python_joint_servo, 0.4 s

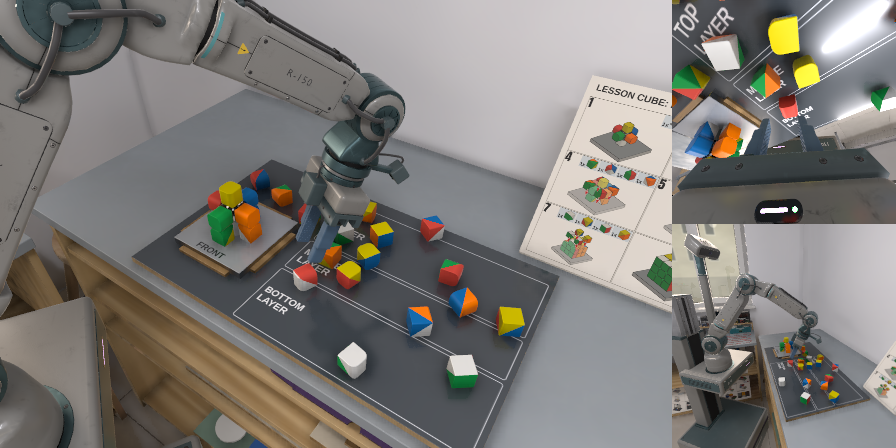R joints -19 31 -13 94 9 79 2, 502 91 862, -40 0 -92, 1 -100 0, 39. Torso joints 377. Camera 325 -405 1351, 31 70 -65, 92 -40 1
arm.servo_j([-0.331, 0.547, -0.223, 1.634, 0.163, 1.381, 0.040])
arm.gripper.move(0.039)
torso.move(0.377)

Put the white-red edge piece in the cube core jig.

arm.servo_j([-0.329, 0.570, -0.198, 1.632, 0.092, 1.357, -0.087])
